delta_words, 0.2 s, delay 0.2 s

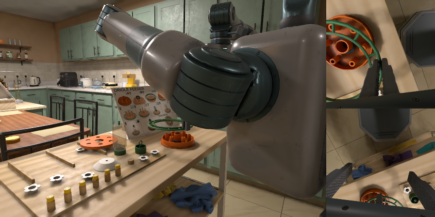R 190 67 679, 0 100 0, -92 0 -38, 128. L 100 226 837, 0 100 -1, 62 -1 -78, 8. Base. Camera 1154, 0 17 99, 100 0 0

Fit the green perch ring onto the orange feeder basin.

R right 0 L right 40 down 38 away 21 tipaway 1 close 8 B500500500
